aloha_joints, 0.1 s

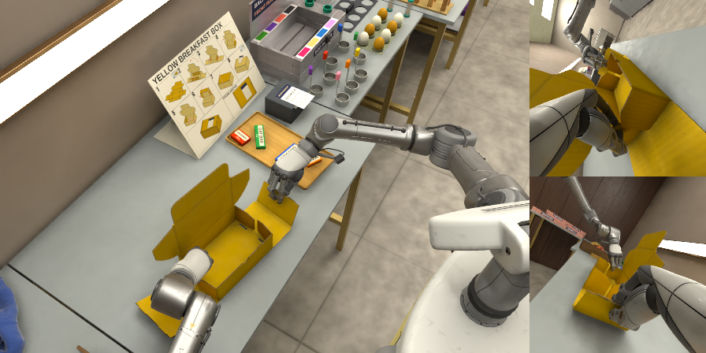R joints 35 54 -36 94 119 -56 -61, 605 -195 867, 0 46 -89, 18 87 45, 0, tips 17 42 134, 26 55 135, 7 58 135, -11 44 65. L joints 43 55 -63 114 47 -34 -21, 633 128 849, 50 -4 -86, -7 99 -9, 0, tips 19 -43 121, 20 -57 123, 7 -49 67, -11 -47 60. Torso joints 722. Base. Camera 108 433 1969, 41 -47 -78, -75 -66 0
[0.748, 0.955, -1.105, 1.994, 0.826, -0.593, -0.370, 0.00, 0.019, -0.043, 0.121, 0.020, -0.057, 0.123, 0.007, -0.049, 0.067, -0.011, -0.047, 0.060, 0.616, 0.951, -0.629, 1.649, 2.080, -0.980, -1.056, 0.00, 0.017, 0.042, 0.134, 0.026, 0.055, 0.135, 0.007, 0.058, 0.135, -0.011, 0.044, 0.065, 0.722, 0.000, 0.000, 0.000]

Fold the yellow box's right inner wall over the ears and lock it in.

[0.747, 0.950, -1.112, 1.983, 0.832, -0.589, -0.377, 0.00, 0.022, -0.063, 0.113, 0.023, -0.037, 0.111, 0.007, -0.049, 0.067, -0.011, -0.047, 0.060, 0.669, 0.987, -0.665, 1.732, 2.017, -0.951, -0.933, 0.00, 0.019, 0.060, 0.126, 0.023, 0.046, 0.132, 0.006, 0.049, 0.130, -0.011, 0.045, 0.063, 0.721, 0.000, 0.000, 0.000]
